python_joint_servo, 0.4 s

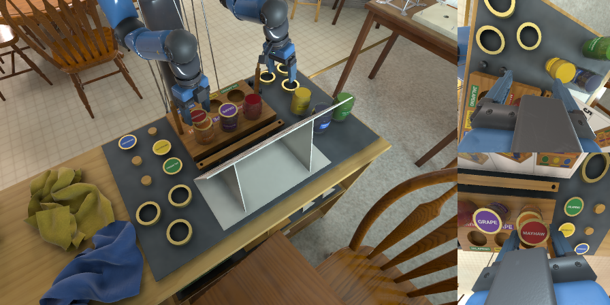R joints -11 8 106 -1 -111 -5, 479 -144 160, 5 0 -100, 26 -97 1, 64. L joints -9 2 109 -14 -106 107, 457 206 141, 10 22 -97, 97 19 14, 84. Torso joints 777. Base. Camera 974 -313 723, -48 26 -84, 53 85 -4
right.servo_j([-0.184, 0.143, 1.848, -0.010, -1.939, -0.082])
right.gripper.move(0.064)
left.servo_j([-0.163, 0.033, 1.898, -0.245, -1.856, 1.860])
left.gripper.move(0.084)
torso.move(0.777)
base.move(0.000, 0.000, 0.000)

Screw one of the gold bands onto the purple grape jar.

right.servo_j([-0.411, 0.237, 1.712, -0.001, -1.925, 0.149])
right.gripper.move(0.061)
left.servo_j([0.027, -0.169, 1.955, -0.063, -1.753, 2.047])
